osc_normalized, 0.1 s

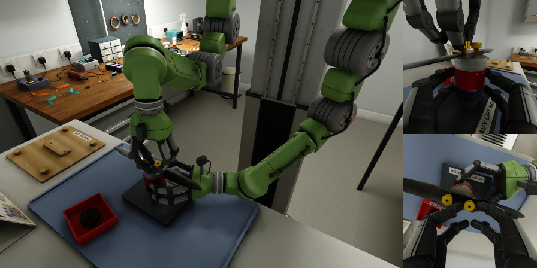R 486 -125 162, 7 2 -100, -30 95 0, 21, tips 18 -19 146, 18 18 146, -18 9 143, -18 -9 143. L 466 -146 85, 51 -86 0, -86 -51 0, 49, tips 18 32 146, 18 -33 146, -18 -34 146, -18 33 146. Base. Camera 784 212 549, -69 -46 -56, -56 83 0

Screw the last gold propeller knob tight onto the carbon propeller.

[-0.014, 0.018, -0.002, 0.000, 0.001, 0.332, 0.64, 0.000, 0.000, 0.000, 0.000, 0.000, 0.000, 0.000, 0.022, 0.006, 0.000, -0.016, 0.006, 0.000, 0.000, 0.000, 0.000, 0.000, 0.000, 0.45, 0.000, 0.000, 0.000, 0.000, 0.000, 0.000, 0.000, 0.000, 0.000, 0.000, 0.000, 0.000, 0.000, 0.000, 0.000]
